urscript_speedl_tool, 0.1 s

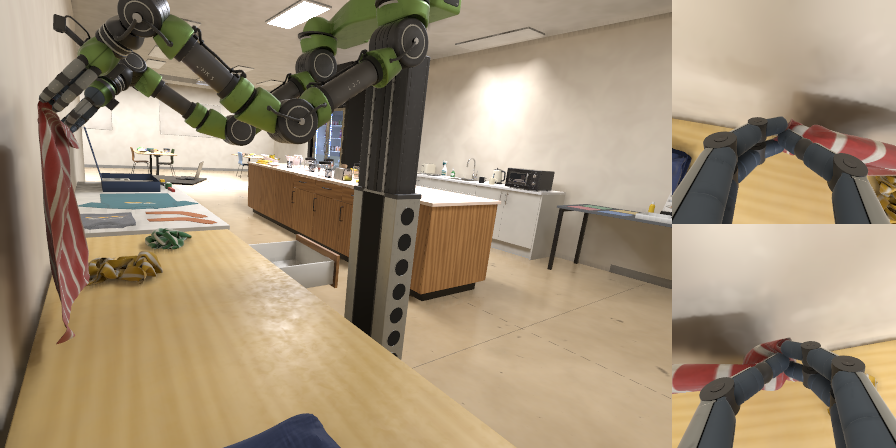R -695 2 983, -57 76 -30, -46 0 89, 0, tips 0 -4 141, 12 6 144, -12 6 145. L -522 -42 708, -51 77 -39, -61 0 79, 0, tips 0 3 140, 12 -5 144, -12 -6 144. Base. Camera 1309, 2 21 98, 100 -7 0

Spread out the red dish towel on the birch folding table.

speedl(in_tool([0.004, 0.001, -0.003, 0.00, 0.00, 0.00]), a=5) # right
rq_move(255) # right
set_thumb([0.000, 0.000, 0.000]) # right
set_index([0.000, 0.000, 0.000]) # right
set_middle([0.000, 0.000, 0.000]) # right
speedl(in_tool([-0.001, -0.002, -0.005, 0.00, 0.00, 0.00]), a=5) # left
rq_move(255) # left
set_thumb([0.000, 0.000, 0.000]) # left
set_index([0.000, 0.000, 0.000]) # left
set_middle([0.000, 0.000, 0.000]) # left
set_base([0.000, 0.000, 0.00])
